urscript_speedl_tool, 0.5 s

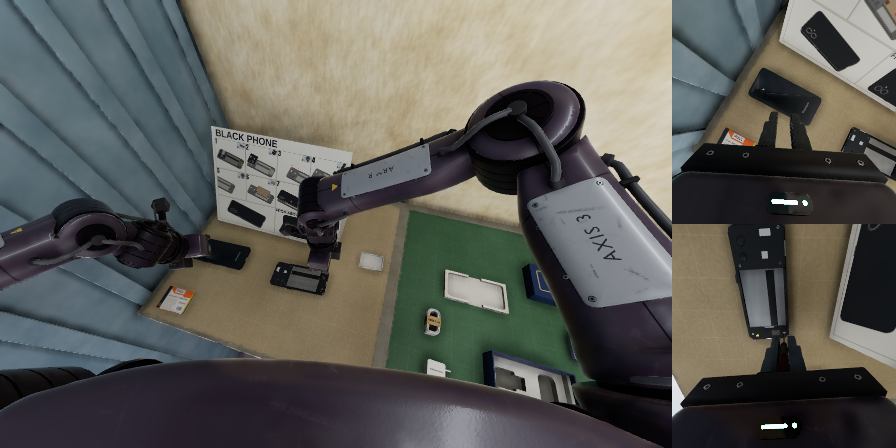R -31 602 293, 0 100 0, 18 0 98, 10. L -347 541 306, -8 89 45, 99 0 17, 17. Base. Head 5 54. Camera 1512, 0 81 59, 100 0 0

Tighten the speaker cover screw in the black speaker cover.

speedl(in_tool([0.000, -0.001, 0.001, 0.01, -0.01, -2.01]), a=5) # right
rq_move(255) # right
speedl(in_tool([0.000, 0.000, 0.000, 0.00, 0.00, 0.00]), a=5) # left
rq_move(215) # left
set_base([0.000, 0.000, 0.000])
set_head([0.00, 0.00])
